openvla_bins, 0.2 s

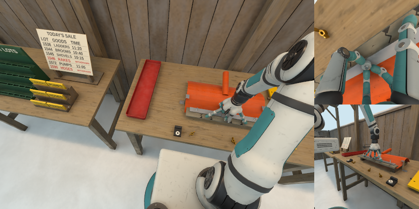R 410 63 863, 0 53 85, 19 -83 52, 20, tips 0 -19 132, 109 -35 133, 10 14 132, -10 14 132, -111 -36 131. Base. Camera 833, 0 -53 -85

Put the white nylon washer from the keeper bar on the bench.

128 128 128 128 128 128 7 128 130 127 123 130 132 127 126 127 129 127 127 134 129 133 128 128 128
